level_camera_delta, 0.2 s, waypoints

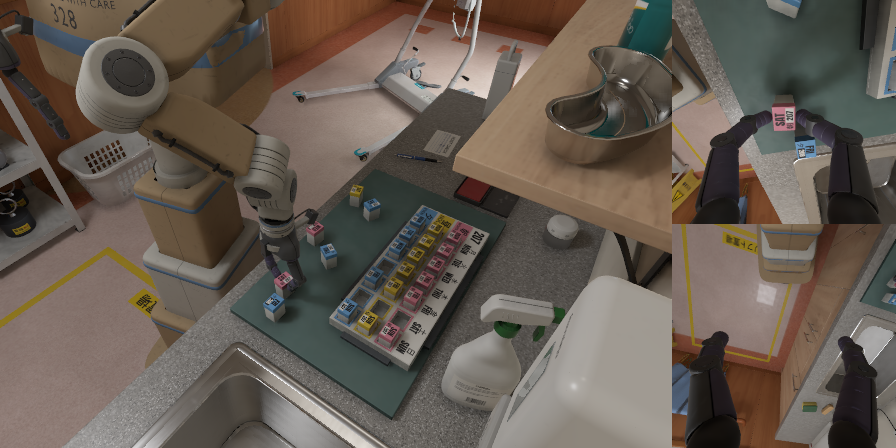R -492 366 601, 0 100 0, 94 0 -35, 126, tips 0 -74 146, 0 74 147. L -97 672 528, 0 100 1, 70 1 -71, 27, tips 0 22 146, 0 -21 146. Base. Camera 1640, 1 70 71, 100 -1 0

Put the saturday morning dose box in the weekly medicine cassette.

R500500500500500500500 L500507499499500500493t500496500i500504500 B500500500
